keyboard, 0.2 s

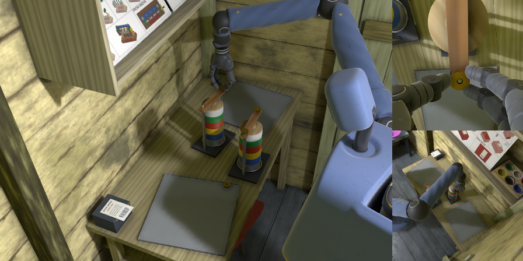R 63 1142 1648, 0 100 0, -77 0 64, 17, tips 0 -20 176, 15 20 178, -15 19 178. Base. Camera 1432, -3 65 76, 100 5 0

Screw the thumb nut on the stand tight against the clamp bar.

> f1 s1 e14 x15 thumb 0 -1 1
